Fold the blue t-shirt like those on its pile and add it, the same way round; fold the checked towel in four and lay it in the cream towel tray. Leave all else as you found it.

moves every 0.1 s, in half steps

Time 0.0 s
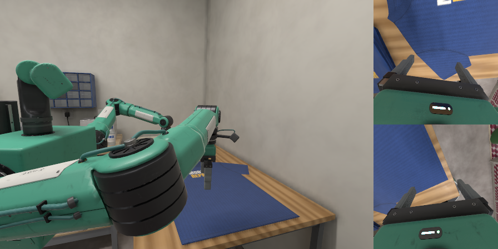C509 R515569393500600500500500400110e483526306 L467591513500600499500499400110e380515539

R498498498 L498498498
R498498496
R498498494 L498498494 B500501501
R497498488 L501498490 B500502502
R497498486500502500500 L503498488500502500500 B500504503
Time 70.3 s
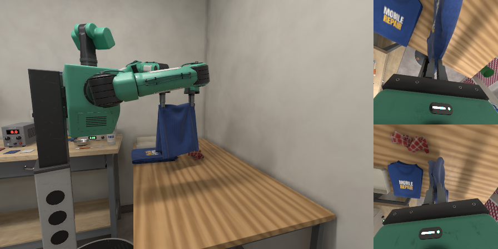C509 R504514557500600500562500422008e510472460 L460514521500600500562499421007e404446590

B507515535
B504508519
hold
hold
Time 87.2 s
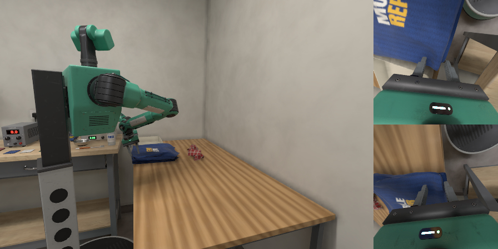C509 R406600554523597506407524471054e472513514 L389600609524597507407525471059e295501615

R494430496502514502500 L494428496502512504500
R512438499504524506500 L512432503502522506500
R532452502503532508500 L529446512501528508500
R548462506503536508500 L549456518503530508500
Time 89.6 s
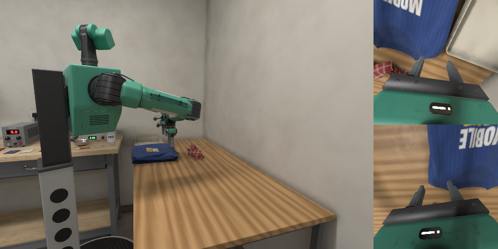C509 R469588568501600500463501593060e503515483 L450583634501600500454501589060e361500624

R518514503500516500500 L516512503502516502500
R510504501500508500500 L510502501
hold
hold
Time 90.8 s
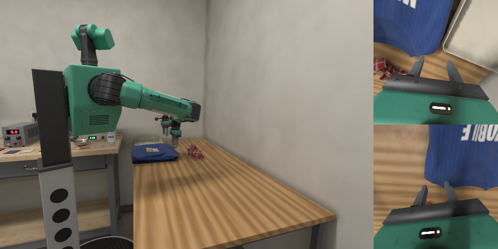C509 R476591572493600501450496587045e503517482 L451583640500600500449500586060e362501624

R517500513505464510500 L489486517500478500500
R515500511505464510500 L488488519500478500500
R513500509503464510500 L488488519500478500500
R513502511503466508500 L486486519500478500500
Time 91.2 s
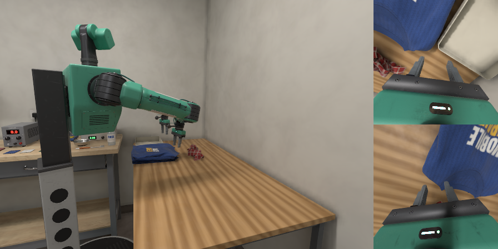C509 R480591575485599501429489570045e501518484 L449581644500600500436500577060e360501624

R511504511505466508500 L487486517502478500500
R509504509505464510500 L489486517502480500500
R510504507503464510500 L489488515500480500500e504490500
R507504509503464510500 L489488515500478500500e504494500
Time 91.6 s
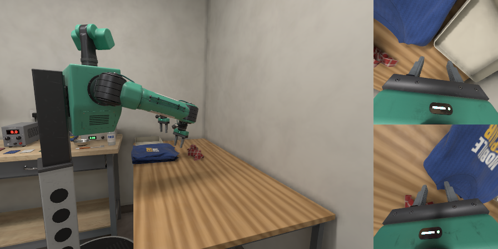C509 R482593578478598498415482549045e499520487 L446579648500600500425500566060e359499625

R505504508505464510500 L489488517500478500500e502500500
R506504506505464508500 L489486517500478500500
R504506506503464508500 L489486515500478500500
R502506506503464510500 L489486513500478500500
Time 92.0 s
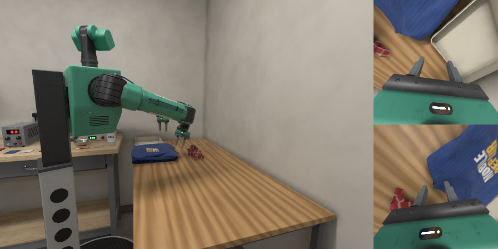C509 R483594580473596495407475527045e495522491 L444577652500600500416500554060e357498625

R500508504505466510500 L489488513500480500500
R500510504507466509500 L489488515502482500500
R500520504509466509500 L489488513502482500500
R500528504509466511500 L489490513500484500500
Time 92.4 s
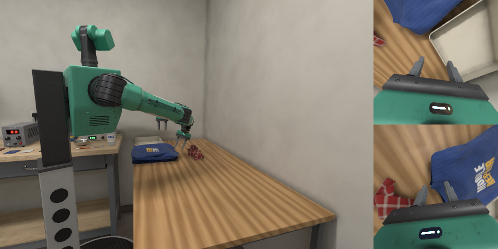C509 R484597582467594491406467498045e490524496 L442575656500600500408500539060e356498625

R498530502509470509500 L491490511500486500500
R498528502510474507500 L491490509500488500500
R498524500508480507500 L494492506500492500500
R498514498506486504500e466502525 L496494502500494500500
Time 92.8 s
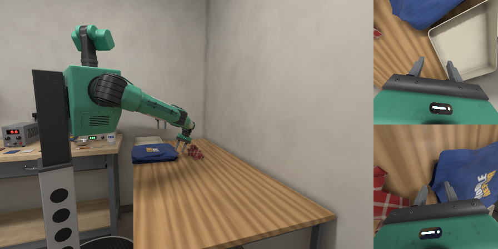C509 R483604583463592489411461478045e484527501 L440573659500600500405500531060e355497625

R500504496e479498516
L500496498
hold
hold
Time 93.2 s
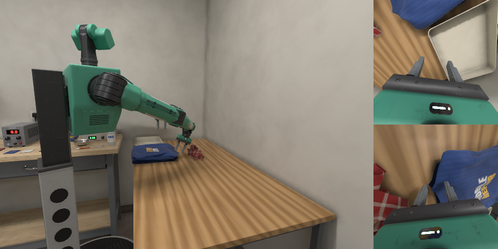C509 R484605583462592489412461475045e482527501 L440573660500600500404500529060e355497625

R496500496
R494504496
R492506493
R488504493
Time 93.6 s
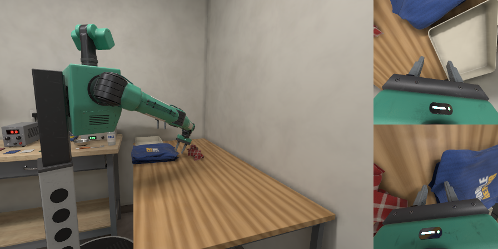C509 R483606583463592489411461475045e482527501 L440573660500600500404500530060e355497625

R487502491
R485498491
R487498491
R488498493
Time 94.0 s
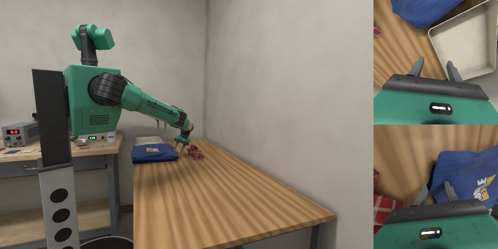C509 R480607582463592489411461475045e484528499 L440573660500600500404500530060e355497625

R490498493
R492496493
hold
hold
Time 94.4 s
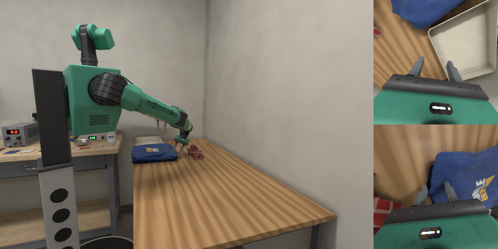C509 R479607581463592489411461475045e485528498 L440573660500600500404500530060e355497625

hold
R498498498500500500497
R498498498500500500496
R498498496500500500497
hold
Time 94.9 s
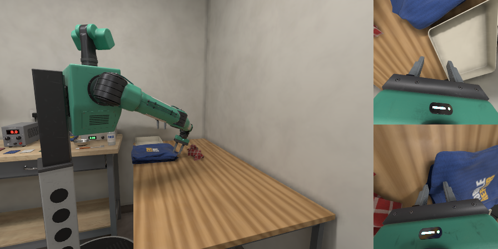C509 R479607582463592489411461475039e484528499 L440573660500600500404500530060e355497625

R500496496500500500497
hold
R498498496500500500497
hold
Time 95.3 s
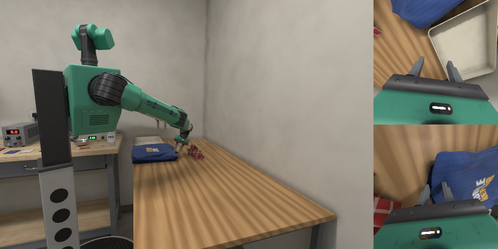C509 R479607581463592489411461475033e484528499 L440573660500600500404500530060e355497625

R498498496500500500497
hold
R498496496502500500497
hold
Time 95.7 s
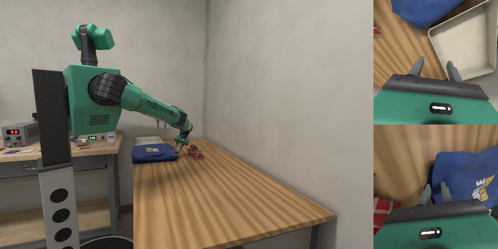C509 R479607581462592489411461475027e485528499 L440573660500600500404500530060e355497625

R500498496500500500497
hold
R498498496500500500497
hold
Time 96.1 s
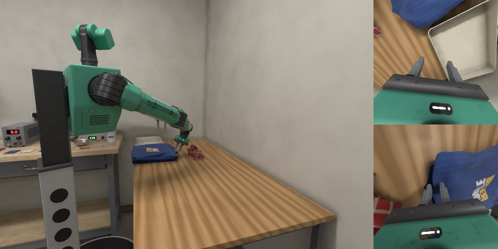C509 R479607581462592489411461475021e484528499 L440573660500600500404500530060e355497625

R498496496500500500497
hold
R498498498500500500497
R500498496
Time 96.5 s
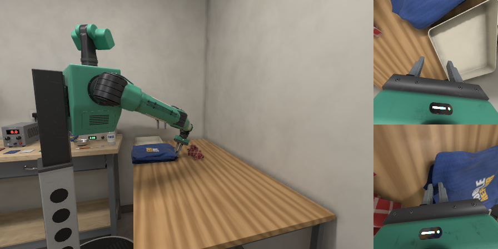C509 R479607581462592489411461475015e484528499 L440573660500600500404500530060e355497625

R498498496500500500497
hold
R498498496502500500497
hold
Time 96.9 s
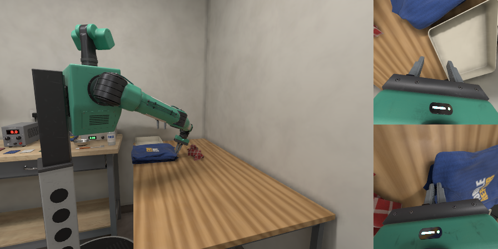C509 R479607581462592489412461475007e484528499 L440573660500600500404500530060e355497625

R500496496500500500497
hold
hold
hold
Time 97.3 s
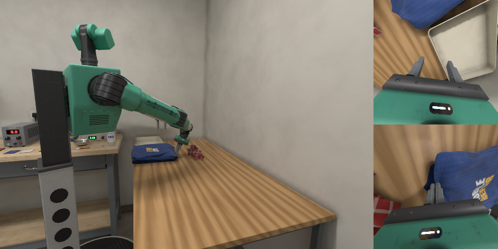C509 R479606581462592489412461475002e484528499 L440573660500600500404500530060e355497625

hold
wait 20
R496490498
R496478498
R494464500
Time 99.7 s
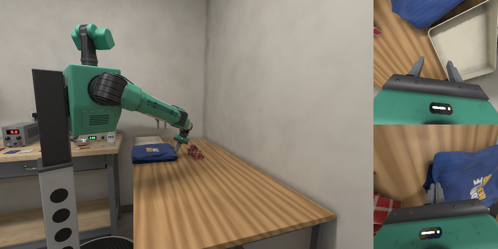C509 R478605582462592489412461475002e485528498 L440573660500600500404500530060e355497625

R490456499
R488452501
R488452503
R486454503
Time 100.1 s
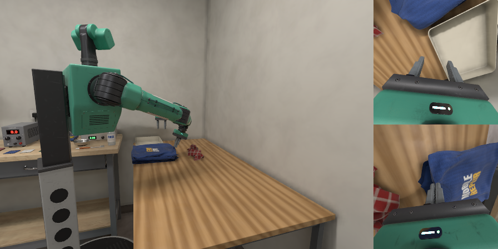C509 R476594583462592489411461475002e488524497 L440573660500600500404500530060e355497625

R484454505
R484454505
R482454505
R482454505
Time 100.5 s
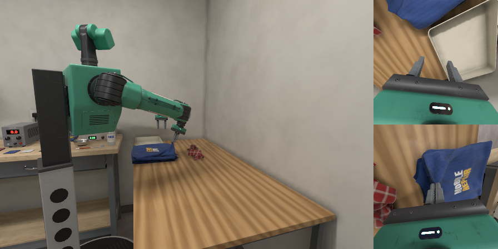C509 R472585585462592489411461475002e490519498 L440573660500600500404500530060e355497625

R480456504
R477458506
R475458506
R473460506
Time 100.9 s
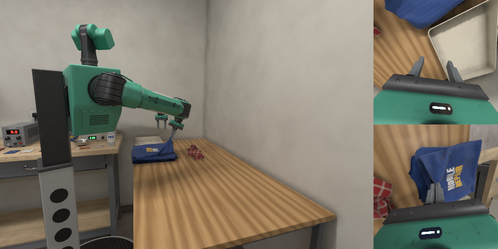C509 R468576587462592489411461475002e490515499 L440573660500600500404500530060e355497625

R473460506
R471460508500498500500
R473462508
R473468506
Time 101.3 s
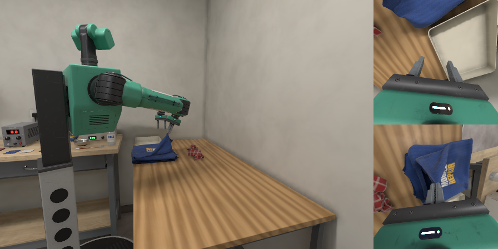C509 R462568589463592489412461474002e489512501 L440573660500600500404500530060e355497625

R478472504
R482478503
R488484501
R494490500
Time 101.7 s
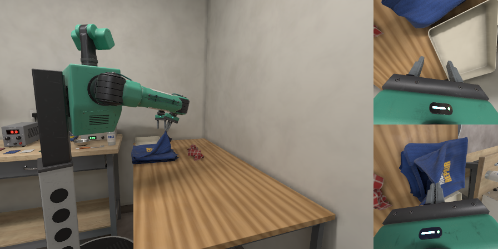C509 R458564591463592489412461474002e488509503 L440573660500600500404500530060e355497625

hold
R498498496
hold
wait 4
R500500496
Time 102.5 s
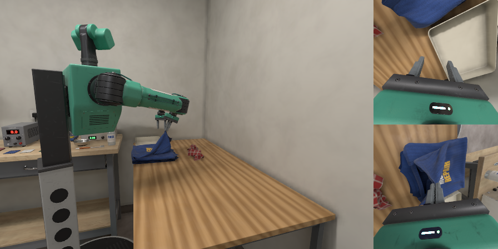C509 R458564591462592489412461474002e488509503 L440573660500600500404500530060e355497625

R504508498
R508518499
R514530499
R518540499
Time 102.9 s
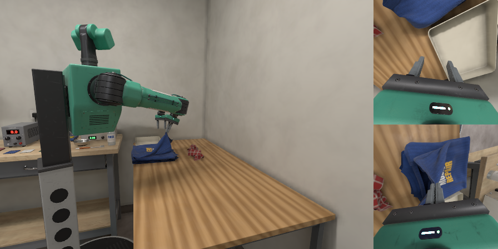C509 R460568591462592489412461474002e487511504 L440573660500600500404500530060e355497625

R520544498
R520546498
R520544498
R520544496
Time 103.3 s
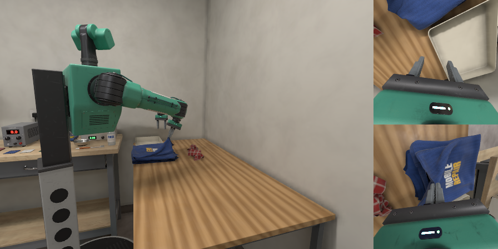C509 R465579591462592489412461474002e484515504 L440573660500600500404500530060e355497625

R523544494
R523544492
R523542490
R523542486
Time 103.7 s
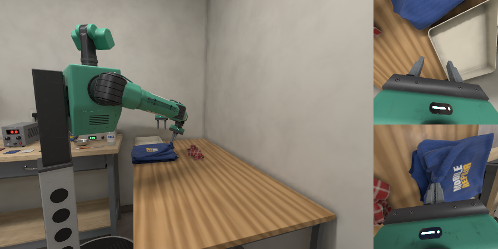C509 R470589590462592489412461474002e482520504 L440573660500600500404500530060e355497625

R523538482
R526538480
R526538476
R524534474
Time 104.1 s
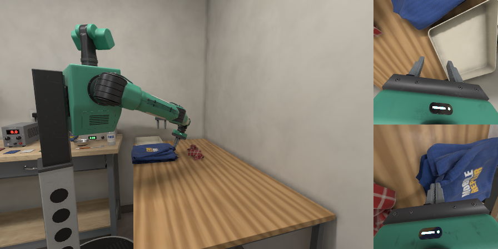C509 R475598587462592489412461474002e482524503 L440573660500600500404500530060e355497625

R524530474
R520526477
R514518481
R511510485
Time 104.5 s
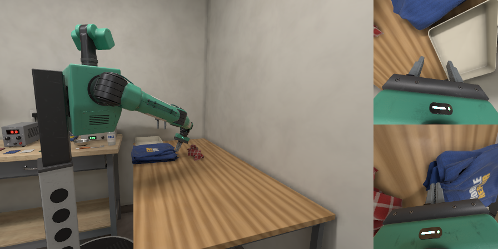C509 R479604583462592489412461474002e484527500 L440573660500600500404500530060e355497625

R507504490
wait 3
R498498496
hold
hold
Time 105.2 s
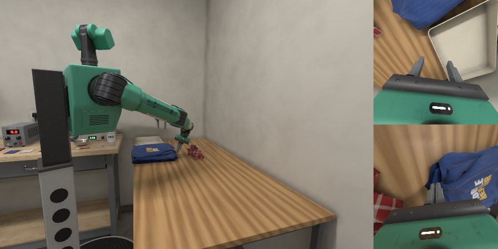C509 R480605582463592489412461474002e484527499 L440573660500600500404500530060e355497625

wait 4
R498496496500500500523
hold
hold
hold
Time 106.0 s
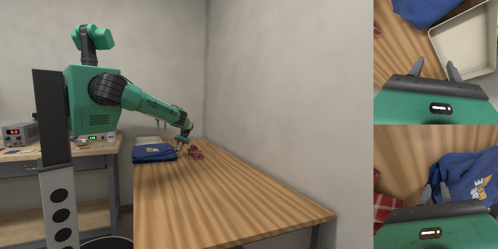C509 R480604582462592489412461474025e484527499 L440573660500600500404500530060e355497625

hold
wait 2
R510482497500504498500
R520466498498510498500
R529454494498518496500
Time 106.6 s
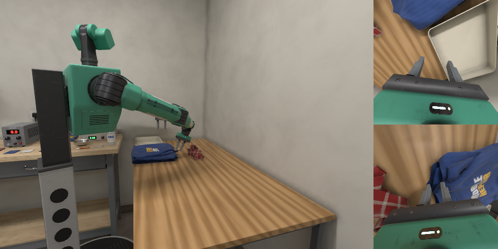C509 R483600582463592490410462479025e486525499 L440573660500600500404500530060e355497625

R527452488498524494500
R520462479500530494500
R508476475502534496500
R500484470504534498500
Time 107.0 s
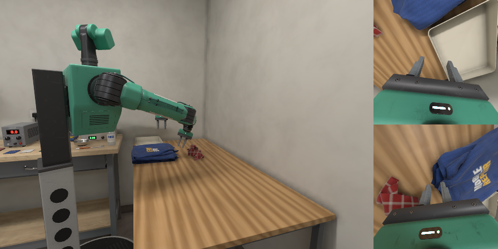C509 R487593578466594499406466500025e496522489 L440573660500600500404500530060e355497625

R496486470506534498500
R496490468506534496500
R496490468506536496500
R494492467504536496500
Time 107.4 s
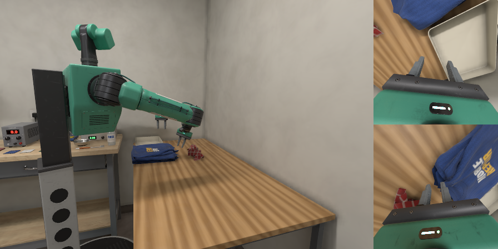C509 R486591572470595512408468523025e505522475 L440573660500600500404500530060e355497625

R494494467504534496500
R492496469506534496500
R492496471506536498500
R492496473506534502500
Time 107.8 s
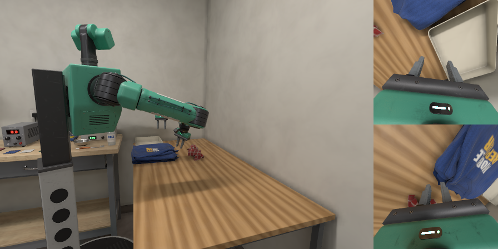C509 R485591567475595521415468542025e510522464 L440573660500600500404500530060e355497625

R492498475506534504500
R490502475507534509500
R488506475507532511500
R488510477507532511500
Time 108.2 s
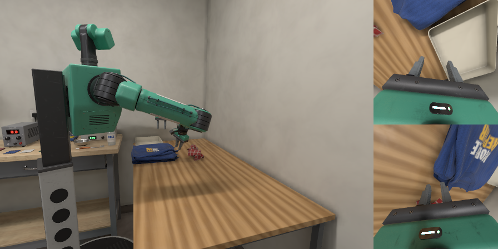C509 R482591562477592533432461562025e512525454 L440573660500600500404500530060e355497625

R486512477509532511500
R484514477509534513500
R484516479507534513500
R484518479507532511500
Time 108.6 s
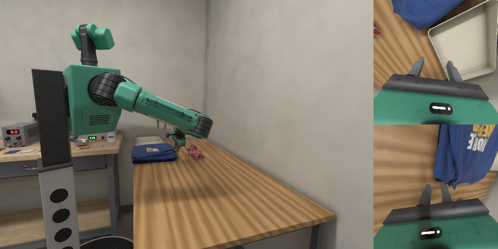C509 R479594558479588543451452573025e512530445 L440573659500600500404500530060e355497625

R481520481509532511500
R481520483507530511500
R483520485505526508500
R487514487506518506500
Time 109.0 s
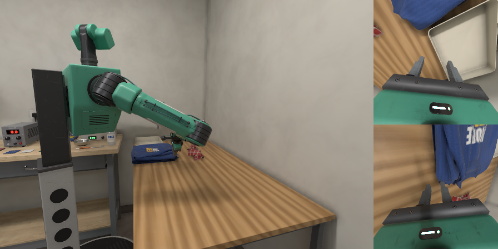C509 R475599554483583552473445579025e510537437 L440573659500600500404500530060e355497625

R491508491504512504500
R496504496502506502500
hold
hold
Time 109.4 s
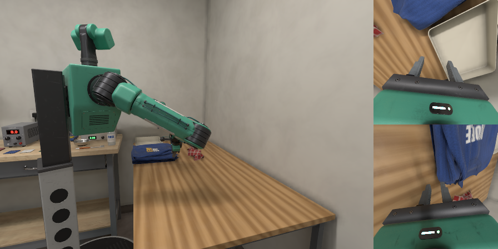C509 R475600554484583554477444579025e509539435 L440573659500600500404500530060e355497625

hold
hold
hold
R498500498
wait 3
R500502498500502500475
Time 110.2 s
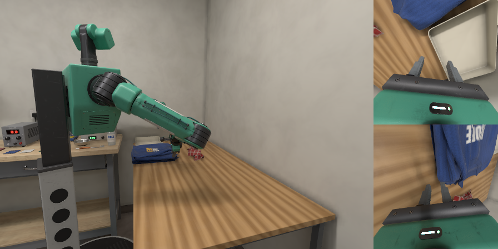C509 R475601554484583554477444579025e509539435 L440573660500600500404500530060e355497625

R502510500
R502516502
R504520502
R504522506
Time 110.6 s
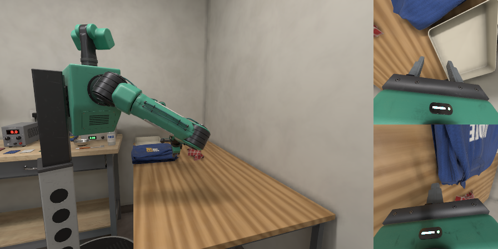C509 R475604554484583554478444579000e508541436 L440573660500600500404500530060e355497625

R503522508
R501520512
R499516516e496504524
R496510520
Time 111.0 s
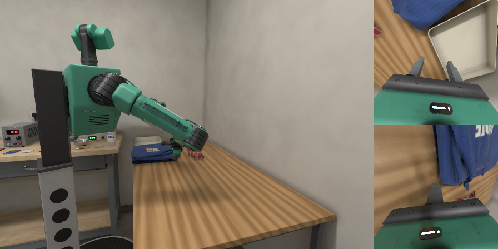C509 R476609557484583554478444580000e507543439 L440573659500600500404500530060e355497625

R494504522
R494502524
R492498523
R492496521
